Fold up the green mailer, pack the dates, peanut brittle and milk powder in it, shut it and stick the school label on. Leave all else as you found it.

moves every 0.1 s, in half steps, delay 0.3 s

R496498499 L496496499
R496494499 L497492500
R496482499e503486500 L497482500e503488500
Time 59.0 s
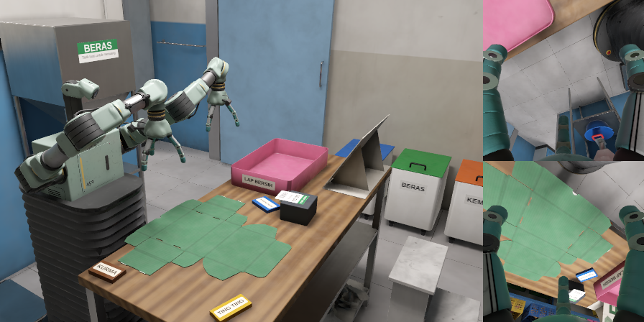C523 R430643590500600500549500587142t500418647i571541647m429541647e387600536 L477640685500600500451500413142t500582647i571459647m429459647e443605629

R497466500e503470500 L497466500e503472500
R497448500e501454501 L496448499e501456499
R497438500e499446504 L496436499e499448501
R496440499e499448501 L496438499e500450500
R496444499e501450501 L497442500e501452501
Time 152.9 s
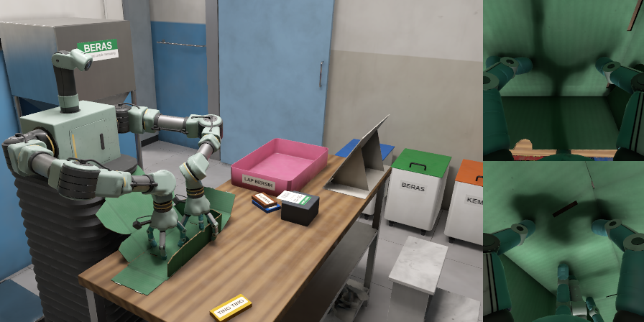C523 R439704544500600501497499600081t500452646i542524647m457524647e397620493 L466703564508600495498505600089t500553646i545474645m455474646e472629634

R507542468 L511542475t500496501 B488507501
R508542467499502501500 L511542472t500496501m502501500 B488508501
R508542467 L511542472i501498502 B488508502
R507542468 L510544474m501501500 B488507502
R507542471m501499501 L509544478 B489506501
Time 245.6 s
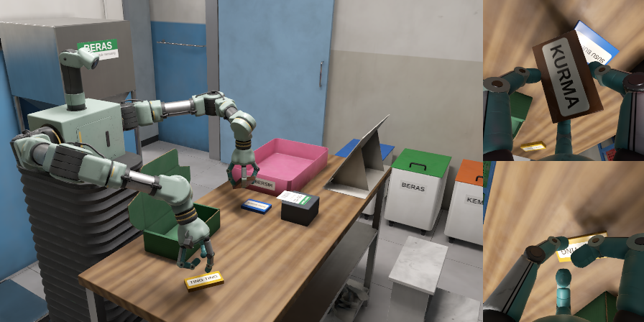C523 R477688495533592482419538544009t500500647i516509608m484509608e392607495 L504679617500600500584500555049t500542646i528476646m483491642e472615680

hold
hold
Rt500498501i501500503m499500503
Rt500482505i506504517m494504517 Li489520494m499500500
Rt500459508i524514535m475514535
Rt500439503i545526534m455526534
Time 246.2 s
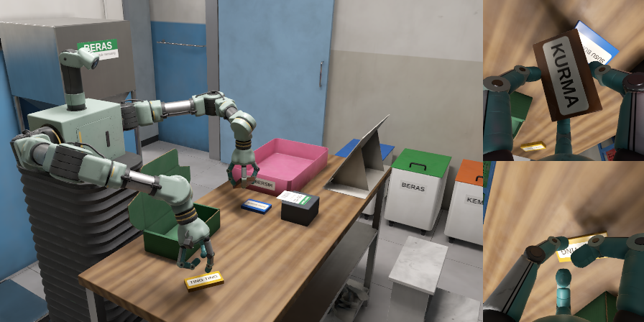C523 R477688495533593482419538544009t500500647i516509608m484509608e392607495 L504679617500600500584500555051t500542647i529477646m482490643e472615680

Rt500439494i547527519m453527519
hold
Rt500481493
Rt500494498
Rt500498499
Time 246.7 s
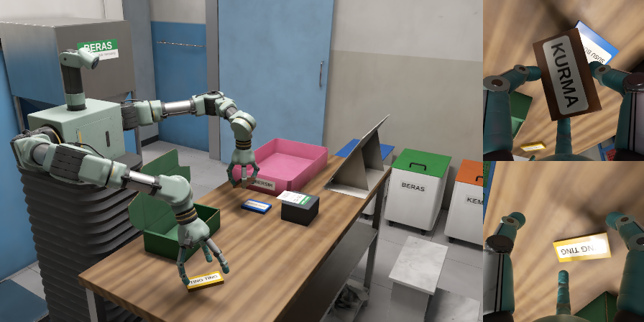C523 R477688495533593482419538544130t500429651i564537648m436537648e392607495 L504679617500600500584500555052t500542647i530477646m481490643e472615680

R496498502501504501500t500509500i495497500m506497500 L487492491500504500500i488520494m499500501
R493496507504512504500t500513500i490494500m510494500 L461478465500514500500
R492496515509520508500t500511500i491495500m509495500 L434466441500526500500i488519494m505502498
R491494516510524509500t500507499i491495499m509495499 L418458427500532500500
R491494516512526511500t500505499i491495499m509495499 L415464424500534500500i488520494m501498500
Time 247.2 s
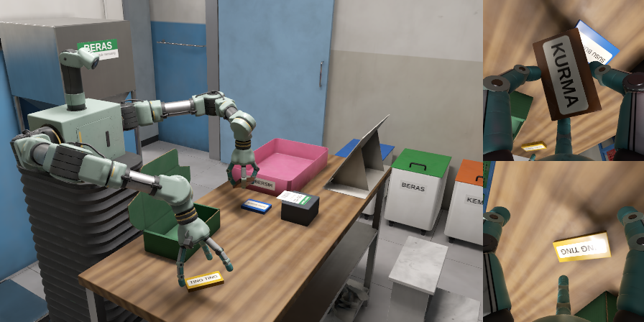C523 R477688495533593482419537545138t500424647i567539647m433539647e392607495 L503679616500600500584500554052t500543647i530477646m481490644e472615680

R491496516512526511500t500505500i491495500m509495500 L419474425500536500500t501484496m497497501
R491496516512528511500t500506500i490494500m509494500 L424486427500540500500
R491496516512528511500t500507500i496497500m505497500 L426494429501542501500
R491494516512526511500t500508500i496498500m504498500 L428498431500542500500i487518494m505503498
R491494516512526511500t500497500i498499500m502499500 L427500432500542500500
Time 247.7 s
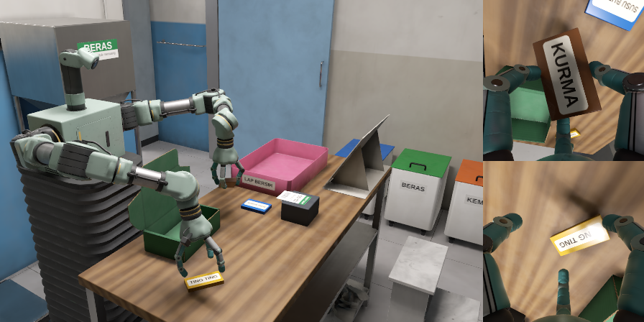C523 R475687498522596485427527563107t500436646i552530647m448530647e395607499 L486672600500600500595500530052t500542647i530477646m482489643e473611671

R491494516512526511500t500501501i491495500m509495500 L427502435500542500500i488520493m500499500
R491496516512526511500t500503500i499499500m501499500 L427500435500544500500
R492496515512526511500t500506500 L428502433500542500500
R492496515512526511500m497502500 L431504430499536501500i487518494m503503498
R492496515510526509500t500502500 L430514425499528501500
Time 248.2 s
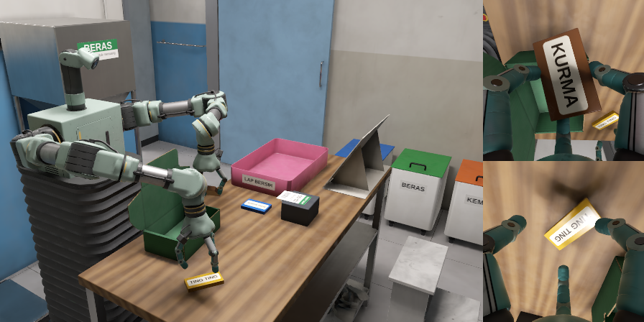C523 R474687502511599490440514579090t500441647i544525647m456525647e399608502 L470672585500600500600500497051t500542647i531477646m483489642e474609656

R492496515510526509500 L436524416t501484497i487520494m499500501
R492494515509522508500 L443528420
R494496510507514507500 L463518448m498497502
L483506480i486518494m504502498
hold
